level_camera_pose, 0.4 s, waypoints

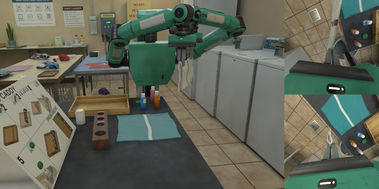R 170 163 955, 0 100 1, -92 -1 40, 4. L 246 161 1141, 0 100 0, -91 0 42, 4. Base. Camera 443, -1 30 95, 100 2 0
R542541489500600501408499540004 L562540535500600500409500542004 B500500500

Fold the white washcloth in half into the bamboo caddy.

R543541489499600501408499540000 L562541535500600500409500541000 B503394500
